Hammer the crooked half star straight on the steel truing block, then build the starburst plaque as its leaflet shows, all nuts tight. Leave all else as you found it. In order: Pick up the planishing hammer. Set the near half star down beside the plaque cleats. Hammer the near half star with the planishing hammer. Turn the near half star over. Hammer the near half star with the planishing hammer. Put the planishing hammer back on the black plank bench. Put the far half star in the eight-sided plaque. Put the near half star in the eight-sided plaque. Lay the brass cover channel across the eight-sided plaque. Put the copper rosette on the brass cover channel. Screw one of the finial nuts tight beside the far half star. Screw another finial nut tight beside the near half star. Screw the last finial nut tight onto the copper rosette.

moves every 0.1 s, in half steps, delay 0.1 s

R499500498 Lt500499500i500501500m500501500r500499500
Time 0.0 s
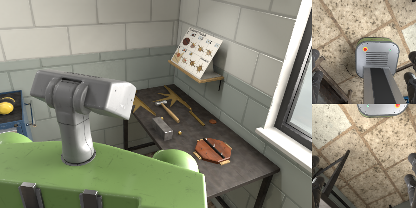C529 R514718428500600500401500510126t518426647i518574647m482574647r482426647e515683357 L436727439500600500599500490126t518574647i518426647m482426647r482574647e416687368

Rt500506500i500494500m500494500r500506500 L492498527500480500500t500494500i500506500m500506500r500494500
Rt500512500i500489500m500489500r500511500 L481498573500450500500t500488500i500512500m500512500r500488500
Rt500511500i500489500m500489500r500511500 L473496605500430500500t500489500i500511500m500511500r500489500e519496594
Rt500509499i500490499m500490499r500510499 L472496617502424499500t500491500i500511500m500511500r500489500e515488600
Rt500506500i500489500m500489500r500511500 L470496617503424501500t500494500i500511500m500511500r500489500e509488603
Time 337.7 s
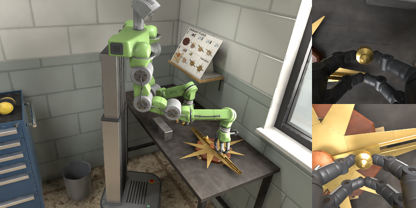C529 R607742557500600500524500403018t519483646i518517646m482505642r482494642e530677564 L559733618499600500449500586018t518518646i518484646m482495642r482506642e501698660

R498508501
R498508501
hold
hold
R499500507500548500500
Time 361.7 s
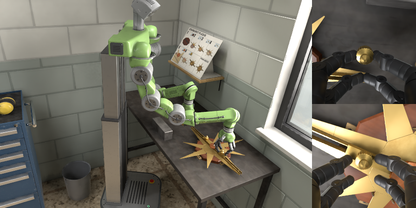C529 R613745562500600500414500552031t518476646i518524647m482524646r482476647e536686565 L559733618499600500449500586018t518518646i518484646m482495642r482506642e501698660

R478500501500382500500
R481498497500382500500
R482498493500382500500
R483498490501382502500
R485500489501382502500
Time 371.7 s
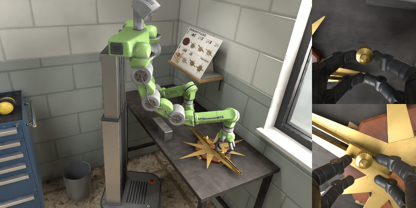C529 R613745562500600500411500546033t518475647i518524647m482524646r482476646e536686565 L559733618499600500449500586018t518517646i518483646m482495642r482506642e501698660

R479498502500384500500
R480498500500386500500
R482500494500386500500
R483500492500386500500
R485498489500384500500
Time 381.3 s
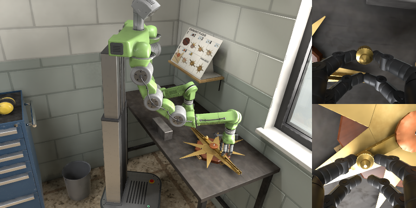C529 R615745558500600500503500600021t519484647i518521647m482512646r482489646e538687563 L559733618499600500449500586018t518517646i518483646m482495642r482506642e501698660

Rt500536477i500452467m500459468r500541467
Ri500453468m500464472r500536471
Ri500453468m500464472
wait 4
R499496503500504500500
R500496500500512500500
R502496499500520500500
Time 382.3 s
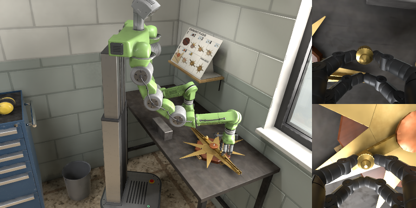C529 R615745558500600500503500600017t518486646i518519646m482505642r482495643e538687563 L559733617499600500449500586018t518517646i518483646m482495642r482506642e501698660

R504496498500522500500
R506496498500522500500
R507496497499522498500
R507496497499520498500
hold
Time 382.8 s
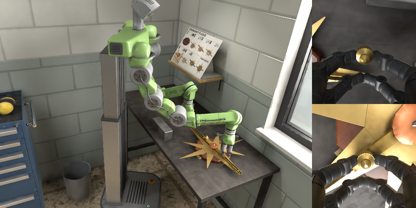C529 R615745557499600500520500598017t518486646i518519646m482505642r482495643e538687563 L559732618499600500449500586018t518517646i518483646m482495642r482506642e501698660

hold
R503496501t501530483i500458475m500469478r500532477 L500500500
R499496503t500513494i500480492m500485492r500515492
Rt500499500i500500501m500499500r500500501
Ri500501500m500501500r500499500
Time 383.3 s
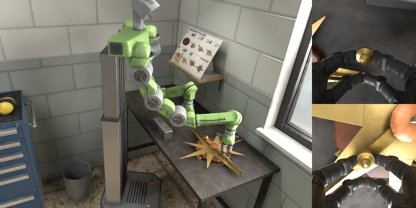C529 R615745557500600500524500597018t517486646i518520646m482505642r482495643e538687563 L559733617499600500449500586018t518517646i518483646m482495642r482506642e501698660

Rt500499500i500502500m500501500r500499500
Rt500499499i500502499m500501499r500499499 L501498497
R496498500500502500500t500497500i500504500m500504500r500496500 L522494480500494500500
R496492500t501490500i500509500m500515502r500485502 L546492461500486500500
R498466501t501490500i500507500m500517503r500484502 L559490451500482500500
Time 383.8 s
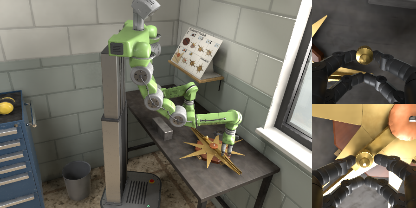C529 R615745557500600500525500597026t517481646i518523646m482508643r482492643e538687563 L561732616499600500448500585018t518517646i518483646m482495642r482506642e503698658

R498438496t501495500i500503500m500514502r500487502 L561492450500482500500
R485434476i500499500m500508501r500492501 L559490451499482498500
R469450452i500498500m500504501 L558490451499482498500
R452468423i500498500 L558492451499482498500
R440480400 L558496451499482498500
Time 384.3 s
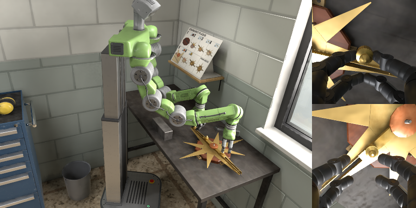C529 R612733552501600500526500597039t518473646i518528646m482526646r482474646e536686561 L578731603499600500435499576018t518517646i518483646m482495642r482506642e520695646

R435488389 L560502453499482498500
R435490389 L561506454499482498500
R435490389 L562510456497482499500
R439490398 L561514459497482497500
R460492437 L561516461497482497500
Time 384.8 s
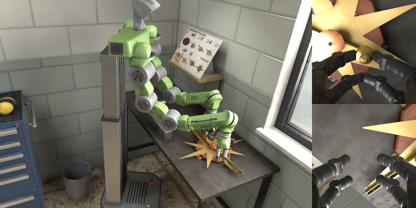C529 R598730527501600501526499597038t518473646i518527646m482527647r482474646e527687551 L592732591498600501424498565018t518517646i518483646m482495642r482506642e535689634

R482496477 L556516463497484497500
L536508478
L513502494499496498500
Le499482503
Le497484503
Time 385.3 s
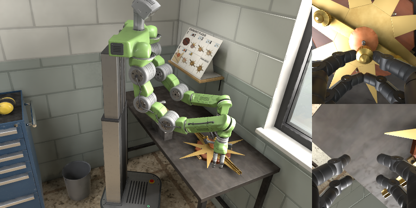C529 R592729516500600500526500597038t518473646i518527646m482527647r482474646e524687548 L605736583499600500417499556018t518517646i518483646m482495642r482506642e544681628

Le497484503
R498498501 L496498502497500499500
L497502499
L497506497
L493506494
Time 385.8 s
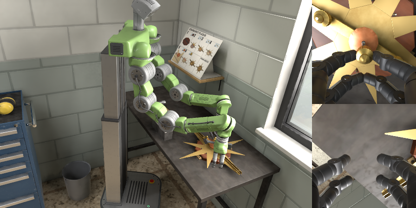C529 R592729516500600500526500597038t518473646i518527646m482527647r482474646e525687548 L605736582500600500417500555018t518517646i518483646m482495642r482506642e543682628

L493508494
L493508494
L493506494
L494504496
hold
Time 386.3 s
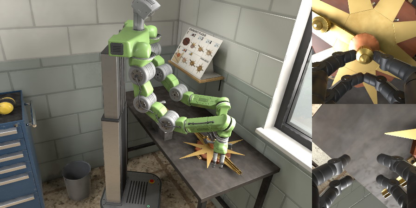C529 R592729516500600500526500597038t518473646i518527646m482527647r482474646e525687548 L604739580499600500417500555018t518517646i518483646m482495642r482506642e543681627

hold
L497498503
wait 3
L495496504
hold
hold
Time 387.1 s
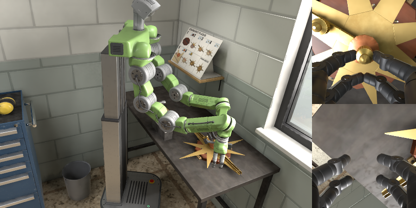C529 R592729516500600500526500597038t518473646i518527646m482527647r482474646e525687548 L603739580499600499417500555018t518517646i518483646m482495642r482506642e542682627

hold
L502498504
L504500505
hold
hold
hold
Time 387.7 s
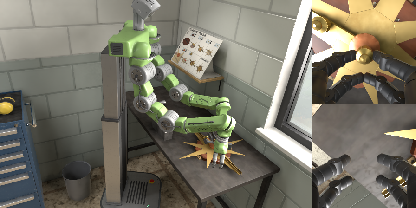C529 R592729516500600500526500597038t518473646i518527646m482527647r482474646e525687548 L604739580499600499417500555018t518517646i518483646m482495642r482506642e543681628

L497500503
L497502503
L499506503
L499508503
L498508501
L496506502
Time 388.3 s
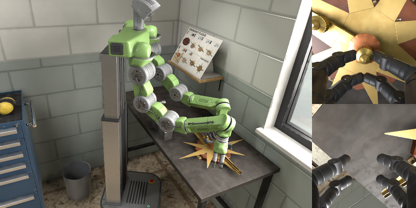C529 R592729516500600500526500597038t518473646i518527646m482527647r482474646e525687548 L604740580499600500417500555018t518517646i518483646m482495642r482506642e543682628

hold
L499500503
hold
hold
hold
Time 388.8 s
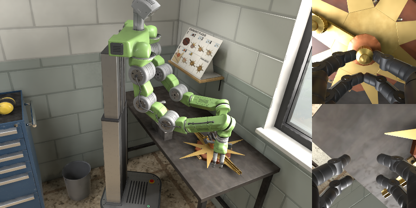C529 R592729516500600500526500597038t518473646i518527646m482527647r482474646e525687548 L604742580499600499417500555018t518517646i518483646m482495642r482506642e543682628

hold
hold
L496500502
hold
L496502502
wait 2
L503500497502548499500
L507500491502594499500
L507500486500618500500t500483493i500525489
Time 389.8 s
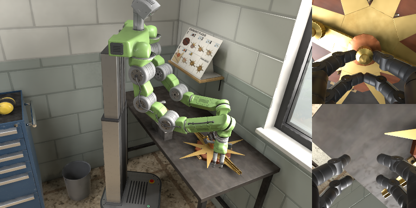C529 R592729516500600500526500597038t518473646i518527646m482527647r482474646e525687548 L605742580500600500431500572018t518517646i518483646m482495642r482506642e543681627

L503500486498618501500
L498500486500618500500
L496500485499618498500
L491500484499618498500
L488500488500618500500
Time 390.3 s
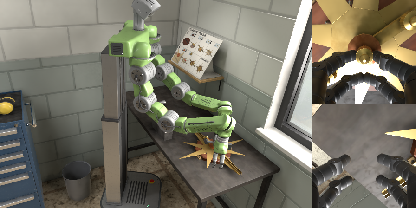C529 R592729516500600500526500597038t518473646i518527646m482527647r482474646e525687548 L606742575500600500530500595018t519517646i518483646m482495642r482506642e546676624

L485500489500618500500
L482500493500618500500
L480500498499618498500
L480500500497616499500
L480500504500616500500
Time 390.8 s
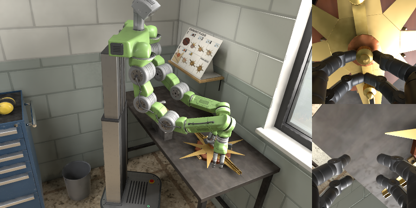C529 R592729516500600500526500597038t518473646i518527646m482527647r482474646e525687548 L602742572500600500598500520018t518517646i518483646m482495642r482506642e544676622

L480500509500618500500
L481500512500618500500
R499498503 L485500515500618500500
L486500519500618500500
L489500520500618500500
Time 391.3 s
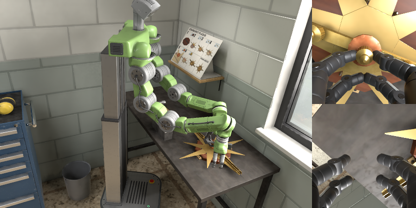C529 R592729516500600500526500597038t518473646i518527646m482527647r482474646e525687548 L598742574500600500565500424018t518517646i518483646m482495642r482506642e540680624

L493500520498616501500e496512511
L499500522498618501500e498508512
L502500521500618500500e500504511
L506500519500618500500
L508500518500618500500
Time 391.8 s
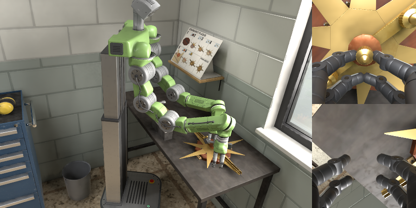C529 R592729516500600500526500597038t518473646i518527646m482527647r482474646e525687548 L597742578500600500466500406018t519517646i518483646m482495642r482506642e538682628

L512500517500614500500
L511500511500596500500
L509500507500576500500
L509500505500564500500
L506500504500554500500
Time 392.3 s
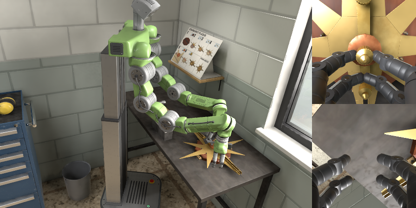C529 R592729516500600500526500597038t518473646i518527646m482527647r482474646e525687548 L600742581499600500406499465018t519517646i518483646m482495642r482506642e539680629

L503500503500532500500
Le503482501
Le501484502
hold
hold
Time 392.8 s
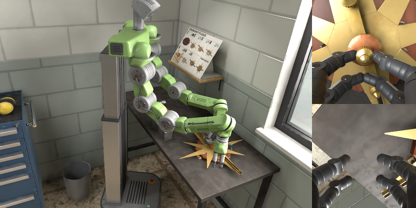C529 R592729516500600500526500597038t518473646i518527646m482527647r482474646e525687548 L601742581499600500401499485018t519518646i518484646m482495642r482506642e540678629

Lt500489496i500516494m500507497r500493497
Lt500497499i500504499m500502499r500498499
Lt500501500i500499500m500499500r500501500
Lt500501500i500499500m500499500r500501500
Lt500502500i500499500m500498500r500502500
Lt500502500i500498500m500498500r500502500
Lt500505500i500495500m500491502r500509502
Lt500504500m500488503r500511503
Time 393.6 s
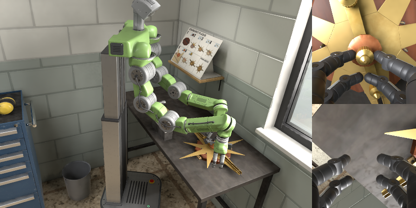C529 R592729516500600500526500597038t518473646i518527646m482527647r482474646e525687548 L601743581499600500401499484025t519521646i518480647m482491642r482509642e540678629

Lt500502500m500488503r500511503
Lm500492502r500508502
Lm500495501
Lm500497501r500503501
L496498502500486500500
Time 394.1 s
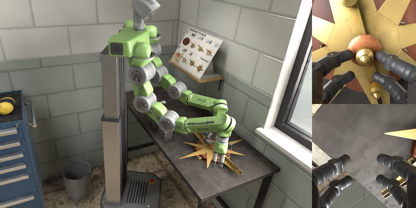C529 R592729516500600500526500597038t518473646i518527646m482527647r482474646e525687548 L601742581499600500401499484032t519524647i518476647m482478646r482522646e540678629

L489496500500446500500
L483494496500406500500r500501500
L482496493500388500500
L485498489500384500500
L488498488500382500500
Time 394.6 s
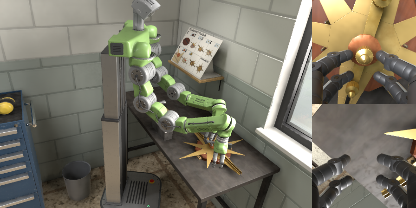C529 R592729516500600500526500597038t518473646i518527646m482527647r482474646e525687548 L598742580499600500432499426032t519524647i518476647m482476647r482524646e539680629

L492498486500382500500
L496498485500384500500
L500498485500384500500
L503498486502384499500
L505498487502384499500
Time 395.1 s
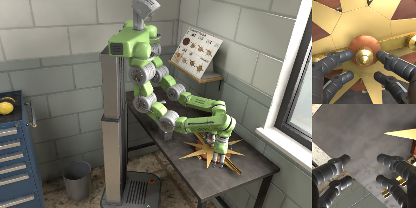C529 R592729516500600500526500597038t518473646i518527646m482527647r482474646e525687548 L597742575499600500531500405032t519524647i518476647m482476647r482524646e539681626

L508498488500384500500
L511498491500384500500
L514498496500384500500
L514498498499384498500
L514498503499384498500
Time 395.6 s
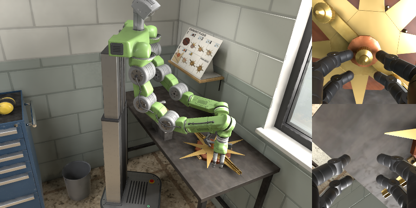C529 R592729516500600500526500597038t518473646i518527646m482527647r482474646e525687548 L601742572499600500598501479032t519524647i518476647m482476647r482524646e542678623

L515496504500384500500
L515498509500384500500
L514498512500384500500
L511498515500384500500
L507498517500384500500
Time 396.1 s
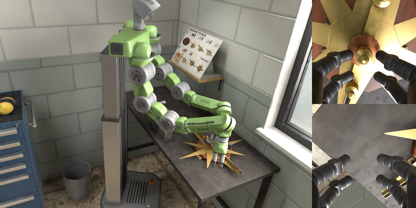C529 R592729516500600500526500597038t518473646i518527646m482527647r482474646e525687548 L605742574499600500567501574032t519524647i518476647m482476647r482524646e545676623

L504498520500384500500
L500498520500384500500
L496498521500384500500
L493498518500384500500
L490498517500384500500
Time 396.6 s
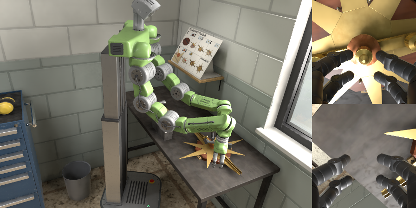C529 R592729516500600500526500597038t518473646i518527646m482527647r482474646e525687548 L606742578500600500469500595032t519524647i518476647m482476647r482524646e545678625

L486498517501384502500
L484498513501384502500
L485498511500398500500
L490498507500442500500
L495500504500480500500
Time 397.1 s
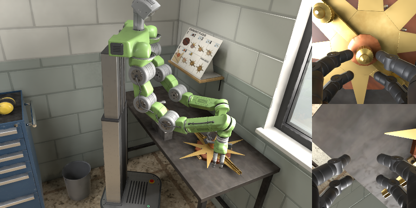C529 R592729516500600500526500597038t518473646i518527646m482527647r482474646e525687548 L603742581500600500404500528032t519524647i518476647m482476647r482524646e542683628

L498498501
hold
hold
Lt500499500i500501500m500501500
Lt500493500i500505500m500505500r500494500
Lt500490500r500490500
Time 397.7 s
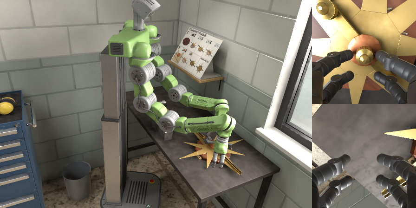C529 R592729516500600500526500597038t518473646i518527646m482527647r482474646e525687548 L603742581500600500403500525031t519523647i518477647m482477647r482524646e541683628

Lt500495500i500505500m500505500r500496500
Lt500501500i500501500m500505500r500495500
Lm500505500
Lt500492498i500509497m500507498r500493498
Lt500483494i500520492m500516492r500483492
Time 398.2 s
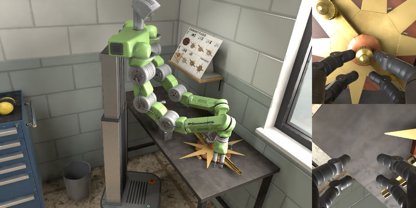C529 R592729516500600500526500597038t518473646i518527646m482527647r482474646e525687548 L603742581500600500403500525024t519520647i518480647m482485647r482515646e542683628

Lt500477490i500529487m500524487r500475487
Lt500477489i500529486
Lt500477490i500530486
L504498500500534500500
L510498498500582500500t500480492i500527488m500513494r500487494
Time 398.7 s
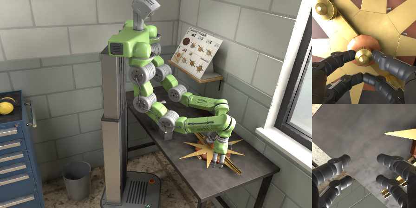C529 R592729516500600500526500597038t518473646i518527646m482527647r482474646e525687548 L603742581499600500404499527020t519517646i518481646m482494642r482505642e541683628

L513498494500610500500t500478490i500529486m500516492r500484492
L513498490499618498500i500530486
L510498487497620499500r500484491
L504498485498620501500i500529486
L500498485500620500500
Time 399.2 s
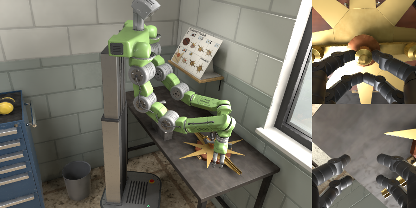C529 R592729516500600500526500597038t518473646i518527646m482527647r482474646e525687548 L606742578499600500471500596019t519517647i518482646m482494642r482505642e545678626

L497498484499620498500
L491498484497620499500t499479491i500528487m500515492r500485492
L487496486497620499500
L485498489500620500500
L481498491500620500500
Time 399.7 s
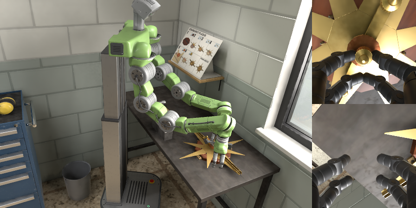C529 R592729516500600500526500597038t518473646i518527646m482527647r482474646e525687548 L605742574500600500571501570019t519517647i518482646m482494642r482505642e545675623

L481498495500620500500
L478498499498620501500t500480491i501527488m500514493r500486493
L477498503498620501500
L479498507500618500500
L481498512499620498500t499481491i501526488m500513493r500487493
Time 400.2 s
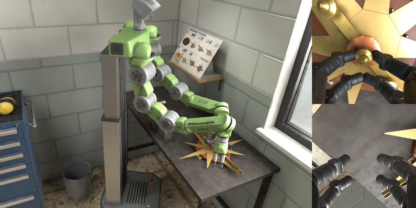C529 R592729516500600500526500597038t518473646i518527646m482527647r482474646e525687548 L601742572499600500598501480019t519517647i518482646m482494642r482505642e542677623

L482498514500620500500e488518512
L486498517500620500500
L489498520500620500500
L492498523500620500500t500480491i501527488m500514493r500486492
L497498523500620500500
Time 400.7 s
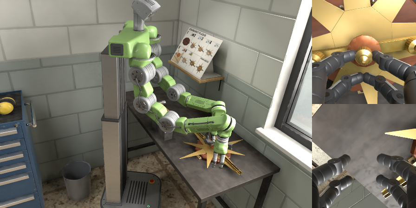C529 R592729516500600500526500597038t518473646i518527646m482527647r482474646e525687548 L597742576500600500518500402019t518517647i518482646m482494642r482505642e539681626

L501498522500618500500
L507498521500620500500
L510498518500620500500
L512498517500618500500
L509498511500584500500
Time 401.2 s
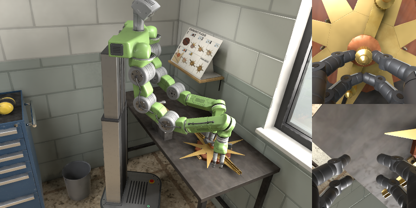C529 R592729516500600500526500597038t518473646i518527646m482527647r482474646e525687548 L599742580499600500422499438019t519517647i518482646m482494642r482505642e538680629

L505498507500540500500
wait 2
Lt500482493i501524490m500513494r500488494
Lt500492497i500511496m500506497r500494497
Lt500501500i500500501m500500499r500501500
Li500499500m500499500
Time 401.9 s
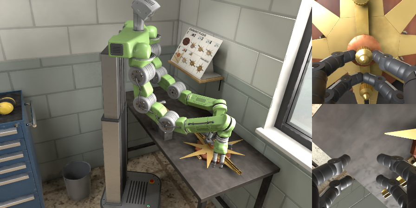C529 R592729516500600500526500597038t518473646i518527646m482527647r482474646e525687548 L600742581499600500407499462019t519517647i518482646m482494643r482505642e539678629

Lt500501500i500498500m500499500r500501500
Lt500501499i500498499m500498500r500502500
Lt500503499i500496500m500497500r500503500
Lt500506499i500495500m500489502r500512502
Lt500504500i500497500m500488503r500513503
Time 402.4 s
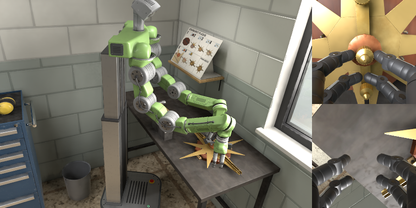C529 R592729516500600500526500597038t518473646i518527646m482527647r482474646e525687548 L600742581499600500407499462028t519522646i518478646m482490643r482509643e539678629

Lt500501500m500490503r500512503
Lm500494502r500507502
Lm500496501r500504501
L496498502500498500500
L493498499500466500500
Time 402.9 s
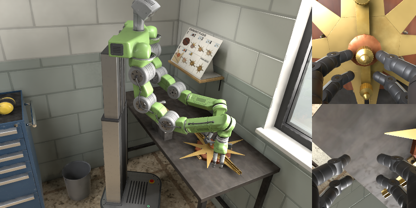C529 R592729516500600500526500597038t518473646i518527646m482527647r482474646e525687548 L600742581499600500408499462032t519524646i518476646m482477646r482523646e539678629

L487498495500420500500r500501500
L485498491500390500500
L488498488500382500500
L490498487500380500500
L494498485502378499500
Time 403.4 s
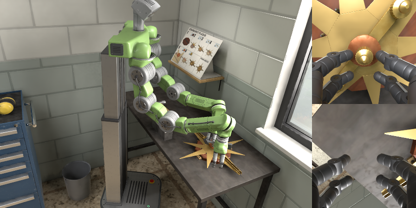C529 R592729516500600500526500597038t518473646i518527646m482527647r482474646e525687548 L597742578499600500463499407032t519524646i518476646m482476646r482524646e538680628

L499498483502378499500
L502498484500380500500
L505498487499380498500
L508496488499380498500
L511498491500380500500
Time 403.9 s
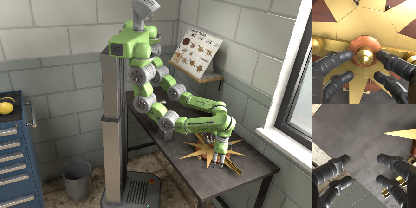C529 R592729516500600500526500597038t518473646i518527646m482527647r482474646e525687548 L598742574500600500566500425032t519524646i518476646m482476646r482524646e540680625

L515498494500382500500
L517498499500380500500
L516498502500380500500
L514498507500380500500
L513498510500380500500
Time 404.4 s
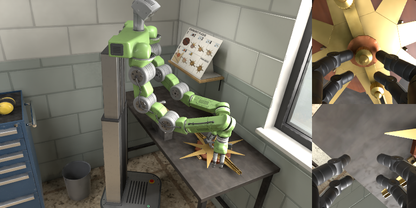C529 R592729516500600500526500597038t518473646i518527646m482527647r482474646e525687548 L602742572499600500599501512032t519524646i518476646m482476646r482524646e543677623

L512498512500382500500
L511498515500382500500
L508498518500380500500
L504498520500380500500
L498498520502380499500
